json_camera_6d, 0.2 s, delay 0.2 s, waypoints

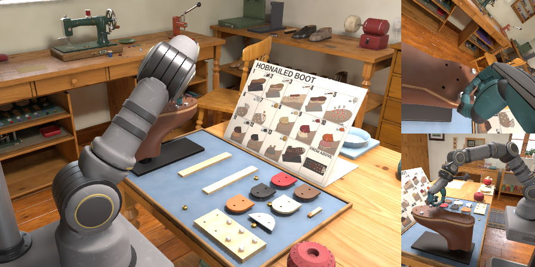R -68 -88 1153, 1 90 43, -17 -43 89, 0, tips 14 31 91, 16 44 92, 5 37 62. Base. Camera 609, -1 -90 -43
{"arm": {"position": [-0.068, -0.088, 1.153], "rotation": [-0.985, 0.085, -0.150, -0.172, -0.426, 0.888], "gripper": 0.000, "thumb": [0.014, 0.031, 0.091], "index": [0.016, 0.044, 0.092], "middle": [0.005, 0.037, 0.062]}, "base": [0.000, 0.000, 0.000]}

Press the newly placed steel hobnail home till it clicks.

{"arm": {"position": [-0.068, -0.088, 1.153], "rotation": [-0.986, 0.077, -0.146, -0.165, -0.421, 0.892], "gripper": 0.000, "thumb": [0.014, 0.037, 0.090], "index": [0.016, 0.043, 0.092], "middle": [0.005, 0.037, 0.062]}, "base": [0.000, 0.000, 0.000]}
